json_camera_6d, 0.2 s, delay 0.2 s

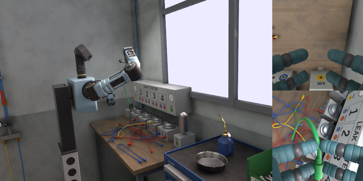R -53 -120 1666, 3 76 65, 55 -56 62, 0, tips 19 -6 108, 19 10 108, -19 13 108, -19 -11 107. L -259 165 2155, 7 98 17, -44 -12 89, 23, tips 19 20 109, 19 -20 109, -19 -20 109, -19 20 109. Base. Camera 674, -7 -98 -17
{"right": {"position": [-0.053, -0.120, 1.666], "rotation": [-0.835, -0.343, 0.431, 0.550, -0.556, 0.623], "gripper": 0.000, "thumb": [0.019, -0.006, 0.108], "index": [0.019, 0.010, 0.108], "middle": [-0.019, 0.013, 0.108], "ring": [-0.019, -0.011, 0.107]}, "left": {"position": [-0.259, 0.165, 2.155], "rotation": [-0.896, 0.139, -0.421, -0.438, -0.121, 0.891], "gripper": 0.023, "thumb": [0.019, 0.020, 0.109], "index": [0.019, -0.020, 0.109], "middle": [-0.019, -0.020, 0.109], "ring": [-0.019, 0.020, 0.109]}, "base": [0.000, 0.000, 0.000]}

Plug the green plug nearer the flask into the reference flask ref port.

{"right": {"position": [-0.053, -0.119, 1.664], "rotation": [-0.834, -0.344, 0.431, 0.551, -0.556, 0.623], "gripper": 0.000, "thumb": [0.019, 0.011, 0.090], "index": [0.019, -0.015, 0.080], "middle": [-0.019, -0.012, 0.081], "ring": [-0.019, 0.012, 0.081]}, "left": {"position": [-0.259, 0.165, 2.155], "rotation": [-0.896, 0.139, -0.421, -0.438, -0.121, 0.891], "gripper": 0.024, "thumb": [0.019, 0.020, 0.110], "index": [0.019, -0.020, 0.109], "middle": [-0.019, -0.020, 0.110], "ring": [-0.019, 0.020, 0.110]}, "base": [0.000, 0.000, 0.000]}
